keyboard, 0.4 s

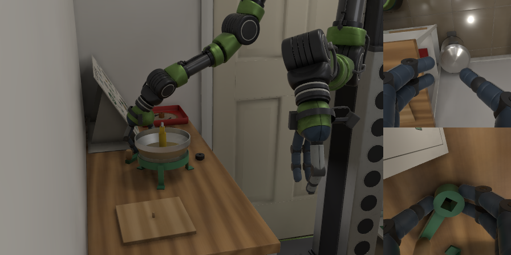R -172 548 1323, -1 100 0, 100 1 8, 27, tips 0 -22 145, 12 22 147, -12 22 146. L 212 360 714, 0 100 0, 4 0 -100, 30, tips 0 24 146, 12 -23 147, -12 -23 147. Base. Camera 569, 0 34 94, 100 1 0

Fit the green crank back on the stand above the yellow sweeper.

R> d3 r64 s7 e12 x15
